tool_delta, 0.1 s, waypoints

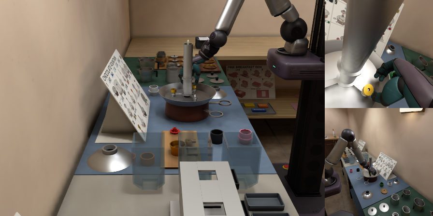R 118 522 1524, -5 99 -13, -94 0 35, 32, tips 13 21 125, 24 68 125, 6 68 126, -10 40 66, -22 39 60. Base. Camera 642, 0 39 92, 100 1 0

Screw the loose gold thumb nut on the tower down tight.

R503492500499500500499t508502500i500499500m500501500r500500500l501500500 B500500500
